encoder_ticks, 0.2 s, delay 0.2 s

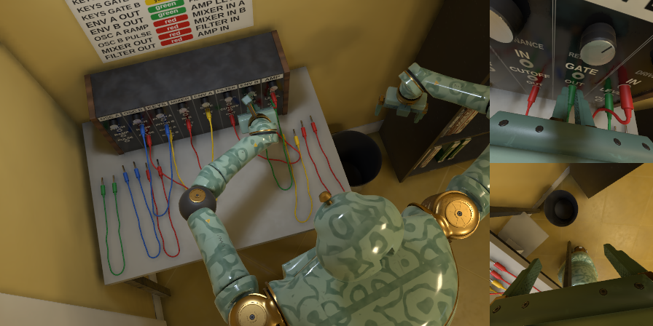R joints 108 77 -118 106 -118 86 -135, 414 -434 924, 0 -1 -100, -66 -75 1, 110. L joints 87 5 -103 73 51 -62 -83, 647 -47 935, 73 -19 -66, -24 -97 2, 12. Torso joints 337. Base. Camera 19 225 2227, 34 -12 -93, -46 -89 -6
3272,2923,706,3253,706,3032,514,110,3039,2105,873,2874,2628,1342,1107,12,337,0,0,2048

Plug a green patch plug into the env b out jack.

3272,2922,705,3252,706,3031,514,110,3039,2107,873,2880,2628,1337,1111,23,337,0,0,2048
